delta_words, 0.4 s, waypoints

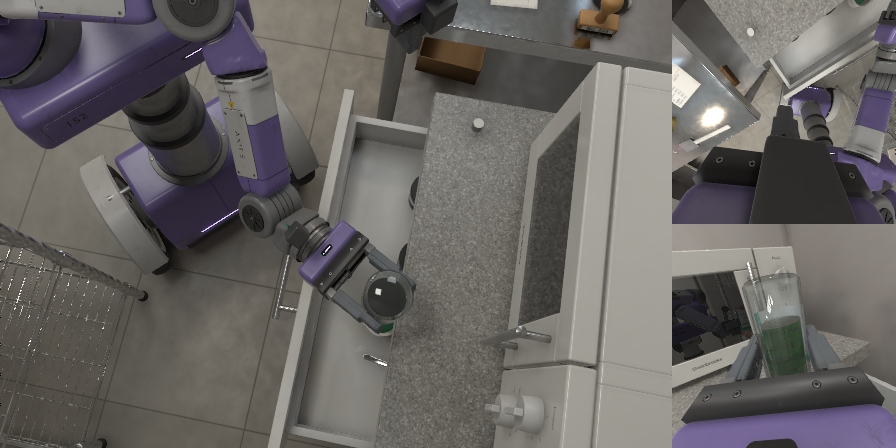R 70 805 105, 75 -17 -64, -65 3 -76, 60. L 90 669 417, 0 100 0, -83 0 -56, 0. Camera 1040, 0 97 26, 100 0 0

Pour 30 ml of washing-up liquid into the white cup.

R left 2 up 11 near 2 tipaway 1 tipright 1 close 10 L right 0 tipaway 0
